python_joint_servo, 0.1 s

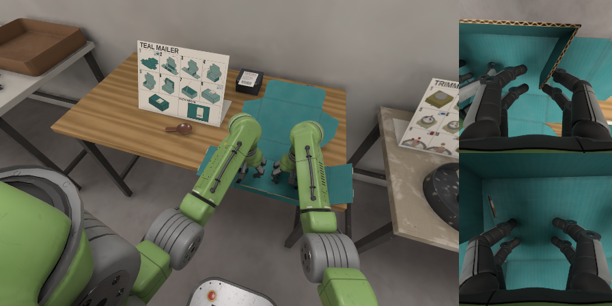R joints -17 13 35 57 49 -132 -25, 551 -55 797, 1 1 -100, -1 100 1, 56, tips 19 -37 146, 18 35 146, -18 36 147, -18 -36 146. L joints -12 -17 73 51 43 -118 -36, 527 85 836, 17 -10 -98, -1 99 -10, 32, tips 19 26 149, 18 -22 147, -18 -19 146, -18 20 146. Torso joints 665. Base. Camera 99 24 1504, 57 19 -80, 31 -95 0
right.servo_j([-0.291, 0.222, 0.619, 0.998, 0.852, -2.311, -0.438])
right.gripper.move(0.056)
right.move_thumb(0.019, -0.037, 0.146)
right.move_index(0.018, 0.035, 0.146)
right.move_middle(-0.018, 0.036, 0.147)
right.move_ring(-0.018, -0.036, 0.146)
left.servo_j([-0.217, -0.291, 1.271, 0.889, 0.755, -2.065, -0.628])
left.gripper.move(0.032)
left.move_thumb(0.019, 0.026, 0.149)
left.move_index(0.018, -0.022, 0.147)
left.move_middle(-0.018, -0.019, 0.146)
left.move_ring(-0.018, 0.020, 0.146)
torso.move(0.665)
base.move(0.000, 0.000, 0.000)

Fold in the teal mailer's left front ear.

right.servo_j([-0.291, 0.230, 0.591, 0.987, 0.834, -2.283, -0.452])
right.gripper.move(0.059)
right.move_thumb(0.018, -0.036, 0.147)
right.move_index(0.018, 0.039, 0.148)
right.move_middle(-0.018, 0.038, 0.147)
right.move_ring(-0.018, -0.038, 0.148)
left.servo_j([-0.265, -0.302, 1.266, 0.891, 0.737, -2.044, -0.594])
left.gripper.move(0.027)
left.move_thumb(0.019, 0.022, 0.147)
left.move_index(0.018, -0.021, 0.147)
left.move_middle(-0.018, -0.020, 0.146)
